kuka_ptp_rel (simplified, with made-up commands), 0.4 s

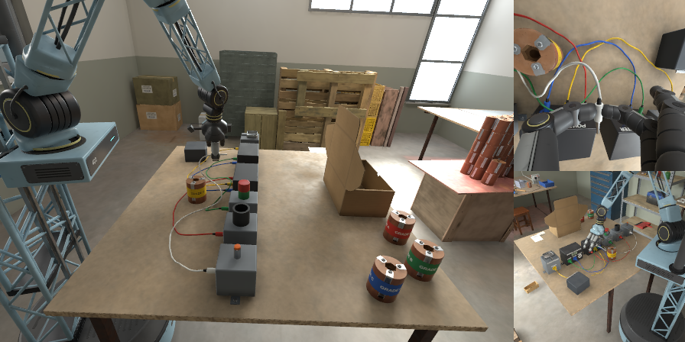R joints 31 35 46 128 -26 25 -53, 560 135 927, 2 24 -97, 9 97 24, 5, tips 0 -16 156, 30 95 177, 0 12 159, -30 95 176. Torso joints 523. Base. Camera 489 -835 1360, 23 86 -46, 97 -24 4

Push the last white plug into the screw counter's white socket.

PTP_REL {A1 -10.60, A2 9.50, A3 -4.54, A4 -4.26, A5 -19.18, A6 -6.55, A7 27.37}
GRIP(0.0)
